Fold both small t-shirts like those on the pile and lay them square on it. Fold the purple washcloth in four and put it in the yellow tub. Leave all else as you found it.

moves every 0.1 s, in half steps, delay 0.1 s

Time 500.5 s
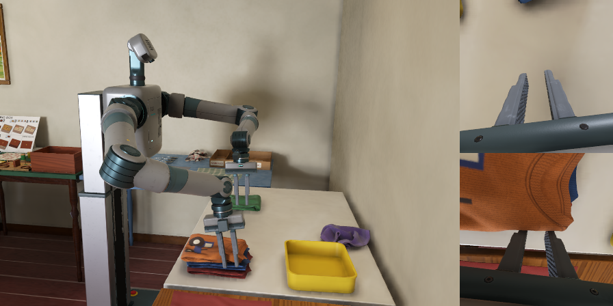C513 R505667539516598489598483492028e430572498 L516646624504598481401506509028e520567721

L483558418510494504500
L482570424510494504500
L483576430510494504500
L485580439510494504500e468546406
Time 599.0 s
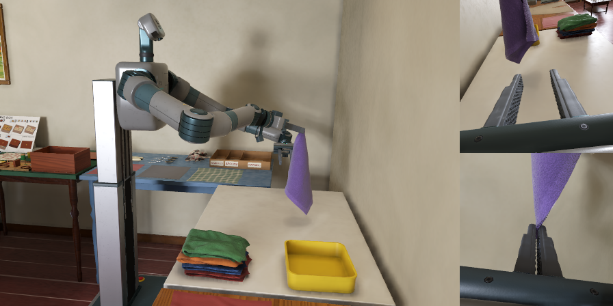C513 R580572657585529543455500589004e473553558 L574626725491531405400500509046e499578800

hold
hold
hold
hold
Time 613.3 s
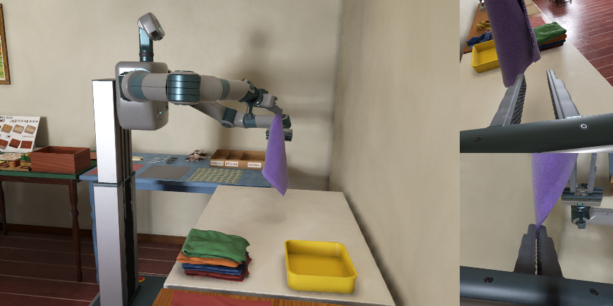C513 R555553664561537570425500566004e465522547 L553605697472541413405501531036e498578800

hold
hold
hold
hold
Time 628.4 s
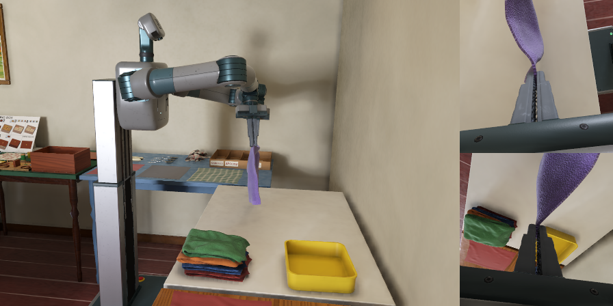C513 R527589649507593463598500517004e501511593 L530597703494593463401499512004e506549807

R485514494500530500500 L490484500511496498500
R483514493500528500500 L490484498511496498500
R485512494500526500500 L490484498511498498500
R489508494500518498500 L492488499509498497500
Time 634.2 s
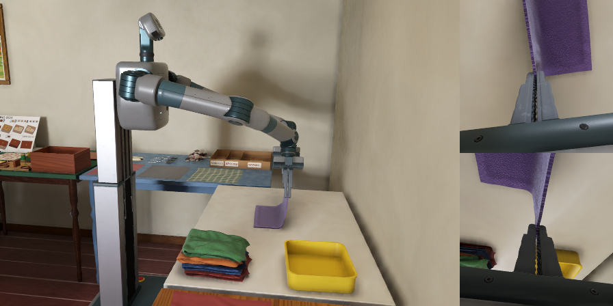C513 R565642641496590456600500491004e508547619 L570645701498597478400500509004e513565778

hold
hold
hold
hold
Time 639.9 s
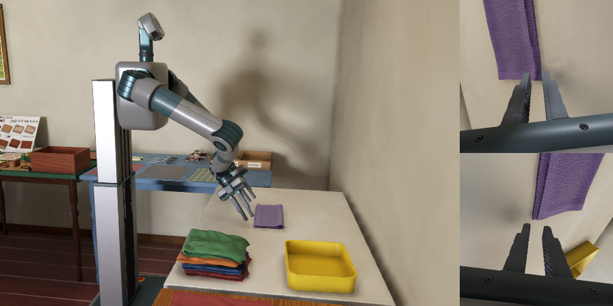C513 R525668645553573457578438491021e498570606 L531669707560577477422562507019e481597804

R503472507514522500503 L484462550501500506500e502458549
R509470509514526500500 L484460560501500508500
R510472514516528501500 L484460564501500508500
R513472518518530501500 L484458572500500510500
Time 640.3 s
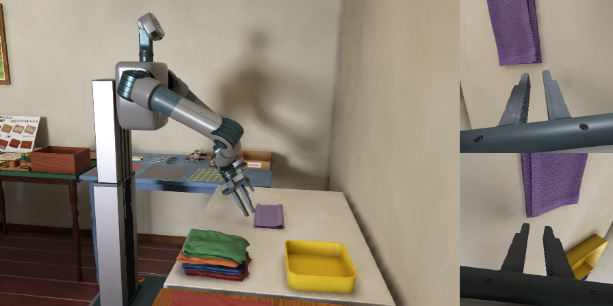C513 R526664647547577456576440475024e498567604 L529662716556579477420559507022e480590812

R515472523518532501504 L482456576500500510500
R518474525520532501500 L483454582500500510500
R520476529520534501500 L483454584500500512503
R522478530522536500500 L484454589500502512500
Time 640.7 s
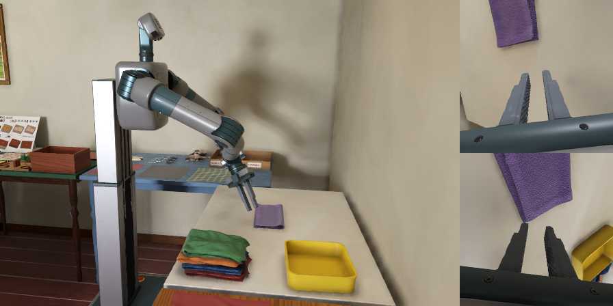C513 R529659651538582457570445455028e499566603 L526655730552583477416554507022e477580824

R523478534522536500504 L486452591500502512500
R525480534522536500500 L485452595500500512500
R525482536522538500500 L485452595500500512500e457412568
R525484536522538500500 L485454597500500512500
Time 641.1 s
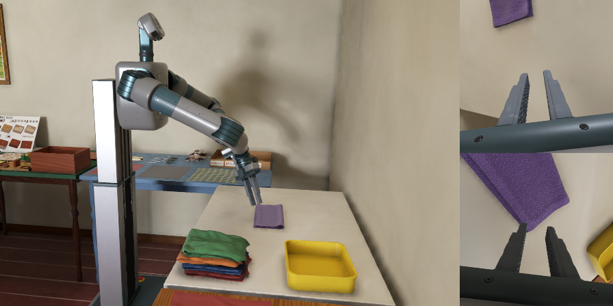C513 R534656657529588461558452434032e499566604 L524647746545586477413548508025e470567838

R526486539522538501503 L485454597500500512500
R526486539524538502500 L485454597500500512500
R526488541524538500500 L485454595500500512503
R524488540522536500500 L487456593500502512500
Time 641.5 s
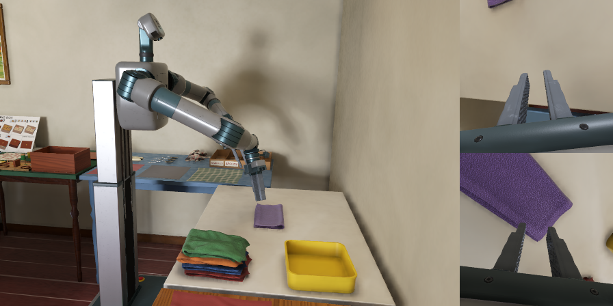C513 R539654664519593468540463416035e500567607 L522639763539589477409542508025e461552849

R524490540520534499504 L488458591502502512500
R524492538520534499500 L488460587502500512500
R523494536520534499500 L488460585500500510500
R521496536520532501500 L489462579500500510500
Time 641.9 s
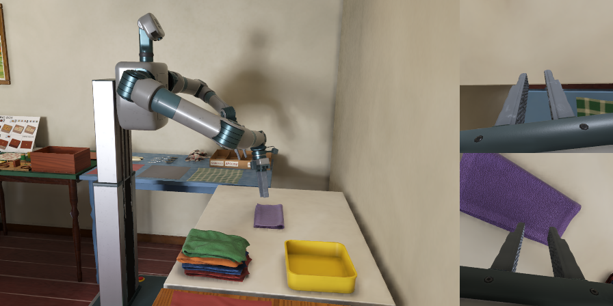C513 R543652671513596476521474406039e500569610 L520633779532592477407535508028e449541856

R519496535518528501503 L490464577500500510500
R517496533516526501500 L489468571500500510500
R515496531516524499500 L490470565501500508503
R514498527514522498500 L491472557501500506500
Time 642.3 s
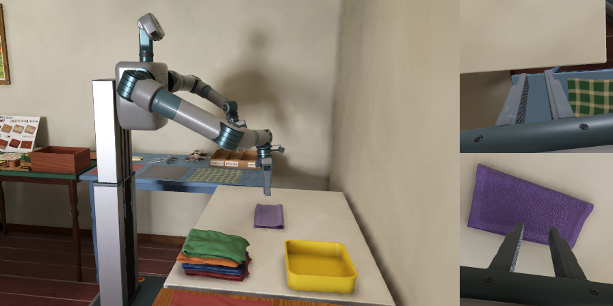C513 R546652676509598484506483402042e500571613 L519627791527593477405530508028e440534859

R510498524512520500500 L492476547501500506500
R506500515 L495484532
R501498508504506501500
hold
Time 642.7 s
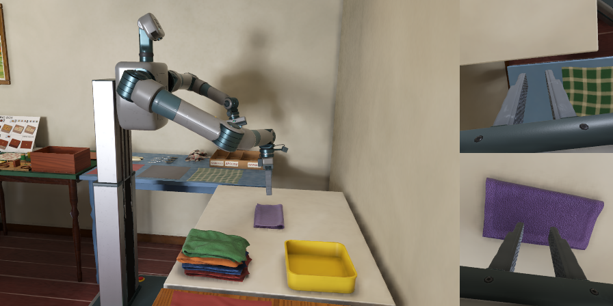C513 R549652681508599490494490401042e499572615 L518623800523594477404526509031e435531860

hold
hold
hold
hold
R496498499
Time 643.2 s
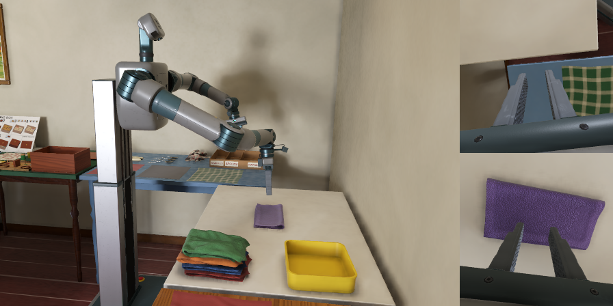C513 R549652681508599490494491401042e499572615 L518623801523594477404526509031e435531860

R494498499 B502499500
R490498500 B504499500
R488500500 B506499500
R485500504 B507499500
R481500505 B508498500
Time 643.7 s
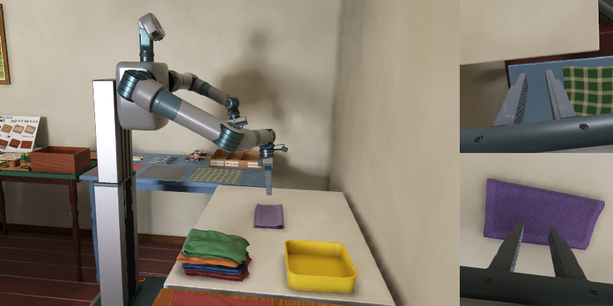C513 R549652681508599490494491401042e500573615 L519623800523594477404526509031e436531860

R477498506 B509497500
R473498506 B511497500
R470496507 B512497500
R468498507 B513497500
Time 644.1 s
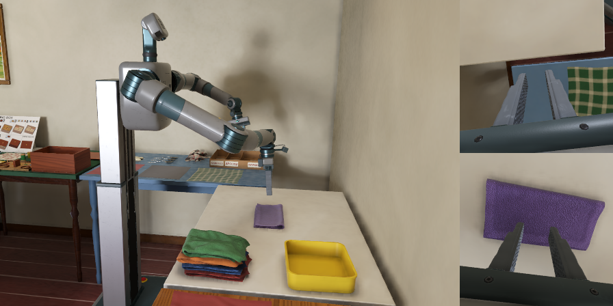C513 R549652681508599490494491401042e504574613 L523623799523594477404526509031e440531858

R466498511 B514496500
R464498510 B515496500
R462498512 B515496500
R462500510 B516496500
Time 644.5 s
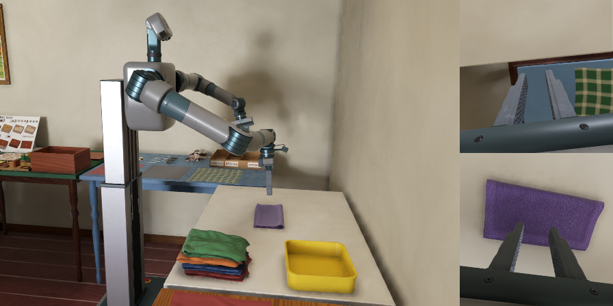C513 R549652681508599490494491401042e508575610 L528623797523594477404526509031e445531856

R460498512 B517496500
R460498512 B517496500
R460498512 B517496500
R457498513 B517496501
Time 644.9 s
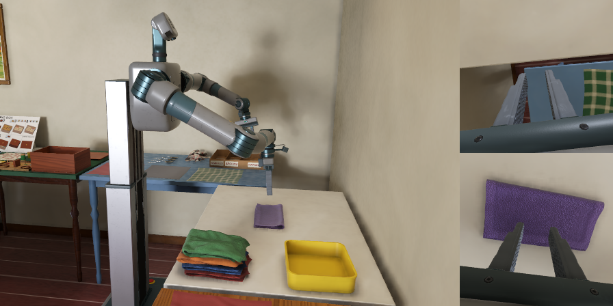C513 R549652681508599490494491401042e514576608 L535623795523594477404526509031e452531854

R458498511 B517496501
R458498511 B517496500
R460498512e499504506 B517495500
R462500512 B516496500
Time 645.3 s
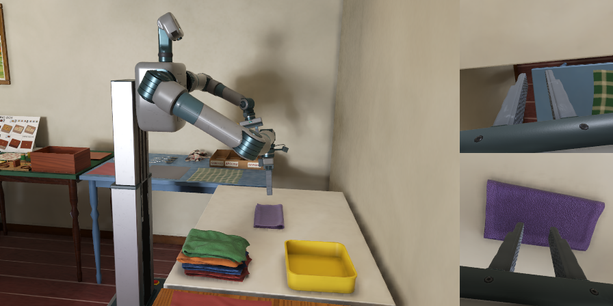C513 R549652681508599490494491401042e520578606 L541623793523594477404526509031e458531852

R462500510 B515496500
R462498510 B515497500
R464496510 B514496500
R468498509 B513497500
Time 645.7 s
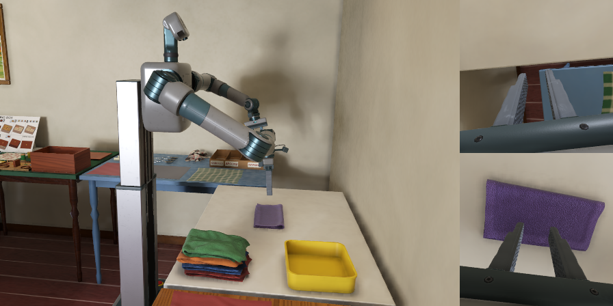C513 R549652681508599490494491401042e526579604 L548623790523594477404526509031e464531850

R472498508 B511497500
R475498506 B510497500
R477498506 B509497500
R479498505 B508498500
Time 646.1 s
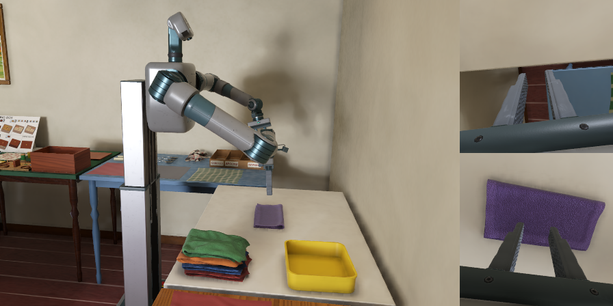C513 R549652681508599490494491401042e530581604 L552623789523595477404526508031e469531848

R483500503 B506499500
R488498502 B505499500
R488498502 L496498499
B502500500
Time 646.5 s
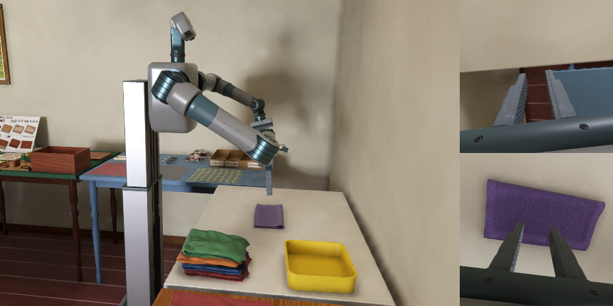C513 R549652681508599490494491401042e532581604 L555623788523595477404526509031e472531847

hold
hold
hold
R501508520
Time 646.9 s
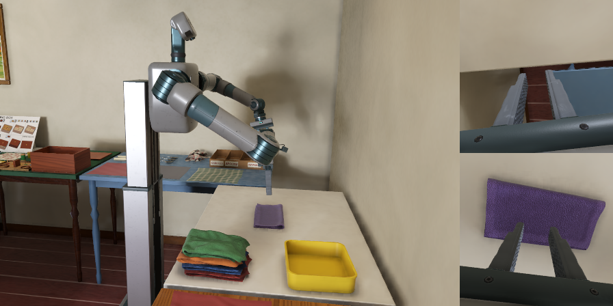C513 R549652681508599490494491401042e532582604 L555623788523594477404526509031e472531847

R503520543502502502500
R509544572501502506500
R512566587501504508500
R514588587501504508500
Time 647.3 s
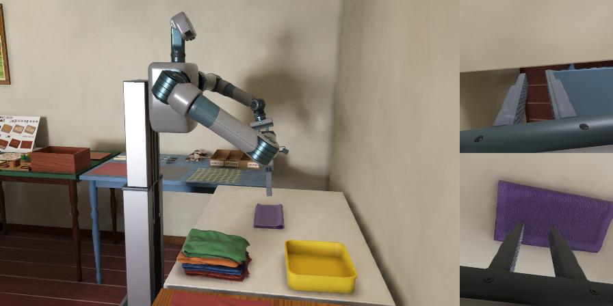C513 R550657689505599491493491401042e533583610 L555623788523595477404526509031e472531847

R512598575501504506503
R510592550503504505500
R505578529503502505500
R502550511
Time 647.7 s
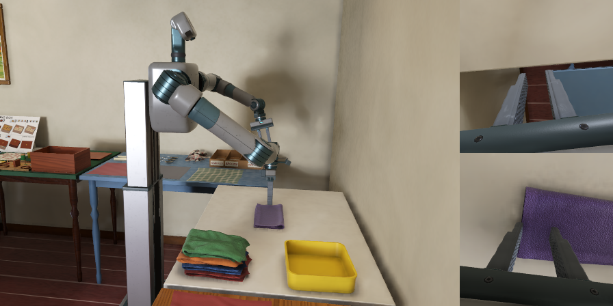C513 R553673702500600491491491401045e529589627 L555624788523594477404526509031e472531847

R500524502502500500493
R498504498
R497500495500500498490
R497502491500500498490
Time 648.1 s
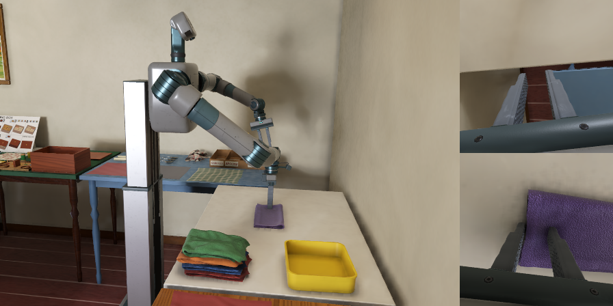C513 R553677702499600491491491401029e528591629 L555623788523594477404526509031e472531847

R498502489500500500494
R498502488
R498502488502500500493
R496502485
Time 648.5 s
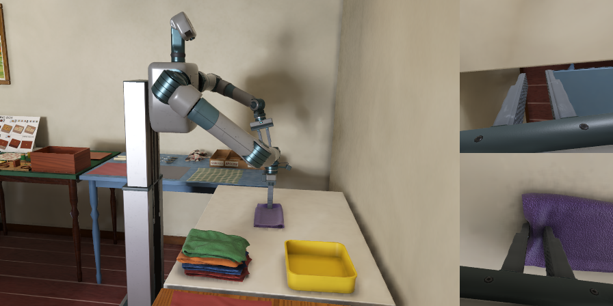C513 R553677701499600491491491401018e528591629 L555623788523594477404526508031e472531847

R496502485502500500493
R496502485500502500500
R498504489500502500495
R497504491
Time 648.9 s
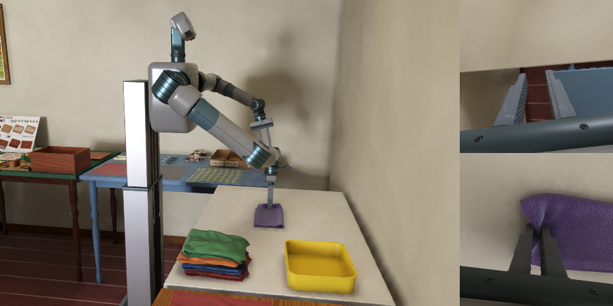C513 R553677700499600492491492401009e528592626 L555623788523594477404526509031e472531847

hold
R497504493500500500495
R497504493500500500495
hold
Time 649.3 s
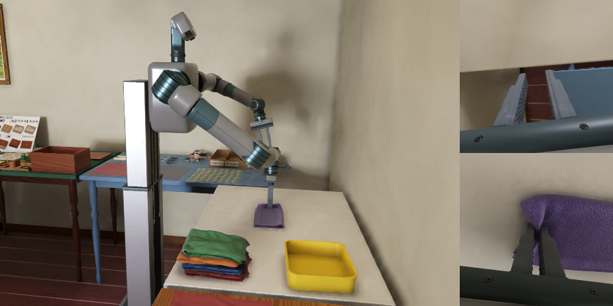C513 R553677700499600492491492401009e528592626 L555623788523594477404526509031e472531847

hold
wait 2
R497490491498500500500
R498474489
R496458485
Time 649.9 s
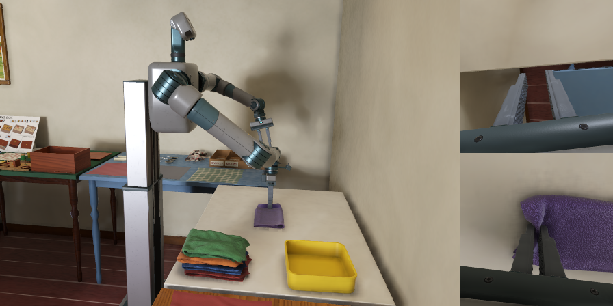C513 R552676699499600492491491401008e528592625 L555623788523594477404526509031e472531847

R496446485
R497440479
R496438475502500500500
R497440469504500501500
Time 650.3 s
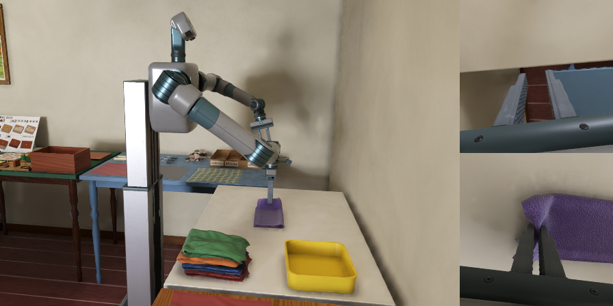C513 R552668697500600491491491401008e530589622 L555623788523594477404526509031e472531847

R496442463506500501500
R492450460510500500500
R493454456510500500500
R493462452512500500500
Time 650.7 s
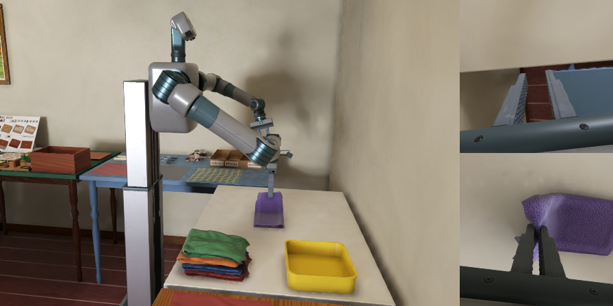C513 R552658691500600496491496401008e532585612 L555623788523594477404526509031e472531847

R495468453512500500500
R495476457512500500500
R494480463510500500500
R494488475
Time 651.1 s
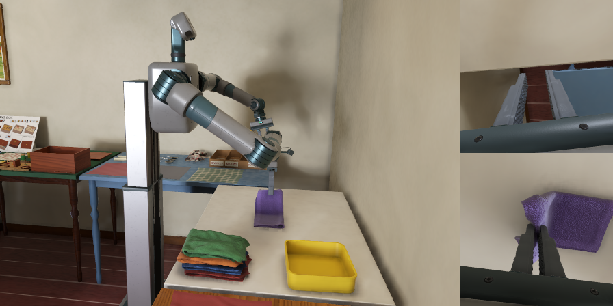C513 R551653683500600503491503400008e530584600 L555623788523594477404526509031e472531847

R496494487504500499500
hold
hold
hold
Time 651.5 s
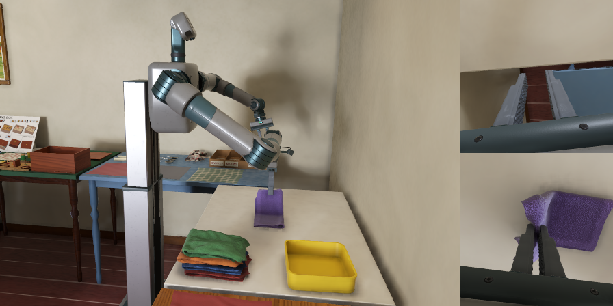C513 R551652681501600505491505401008e529584595 L555623788523594477404526509031e472531847

hold
R498500488506500501500
R496502475512500500500
R494506463518500499500
R493508454521500497500
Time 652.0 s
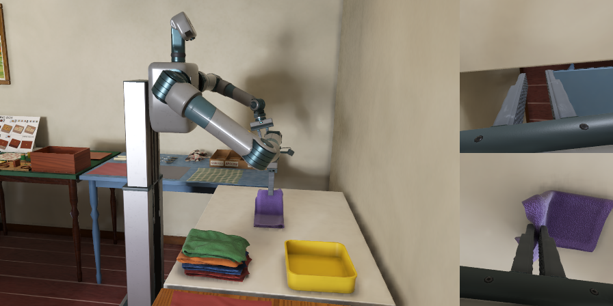C513 R551653680500600507491507401008e528584592 L555623788523594477404526509031e472531847

R491512452523500498500
R494514450525500498500
R493520452527500498500
R492524450529500498500
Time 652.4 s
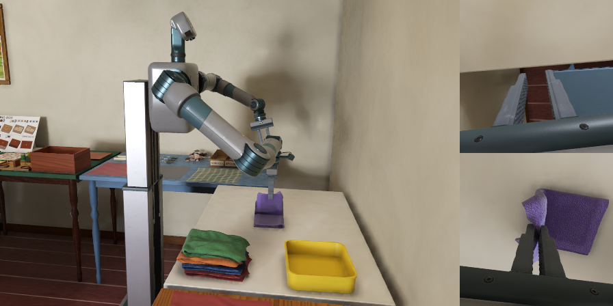C513 R550654672502598520491520402008e520586578 L555623787523594477404526509031e472531847

R493530454529500497500
R493532454529500497500
R492536458529500497500
R494536461527500498500
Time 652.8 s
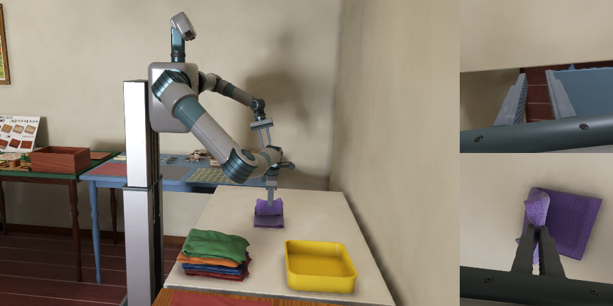C513 R549660664503593536492536407008e508588564 L555623788523594477404526509031e472531847

R495538467525500498500e448506455
R497536469523502498500e457504465
R494534473521502497500
R496528477517502497500
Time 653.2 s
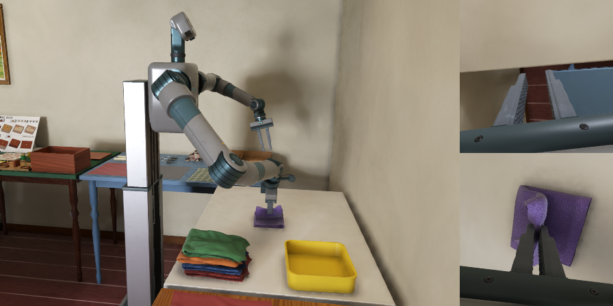C513 R548666658504587549492549413008e499590556 L555623788523594477404526508031e472531847

R494518487512500498500
R497508491
hold
hold
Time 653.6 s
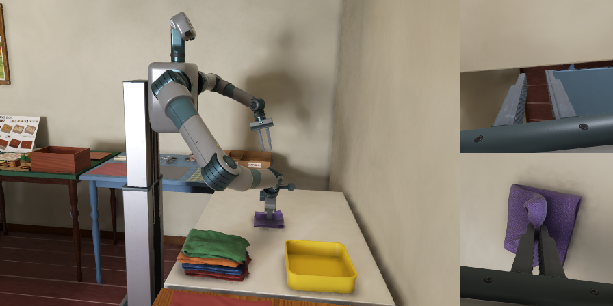C513 R548670655505583556492556418008e494590553 L555623788523594477404526509031e472531847

R498498500
R498498500500500500504
R497500495
R497502491500500500510
R497502491500500500505
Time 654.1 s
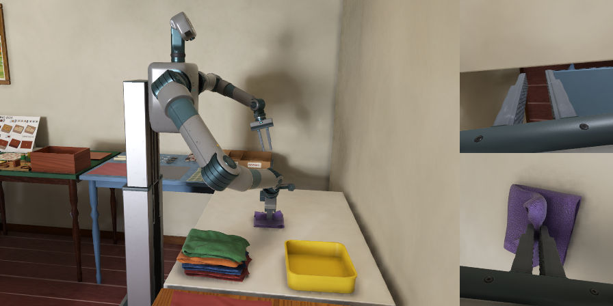C513 R548670655505583556492556418009e494590553 L555623788523594477404526509031e472531847

R497498491500500500504
hold
R497496493500500500514
hold
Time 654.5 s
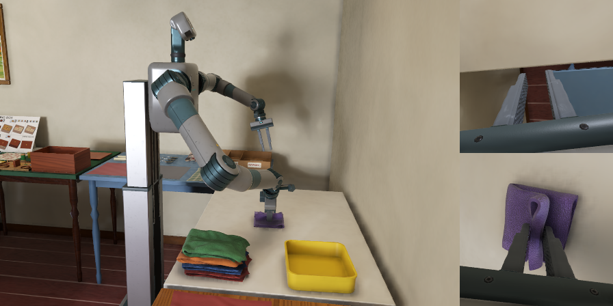C513 R548671654505583556492556418023e493590552 L555623788523594477404526509031e472531847

R497496493
R497496483498500500500
R497496471
R496496463496500499500
